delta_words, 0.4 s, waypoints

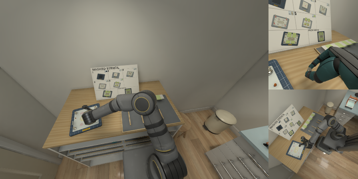R -237 579 402, -37 85 37, 70 0 71, 1, tips 12 30 104, 13 50 106, 5 37 57. Base. Camera 659, 0 68 74, 100 0 0

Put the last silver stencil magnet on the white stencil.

R left 50 down 30 near 60 ccw 10 close 1t501504499i501494498m500500499 B500500500
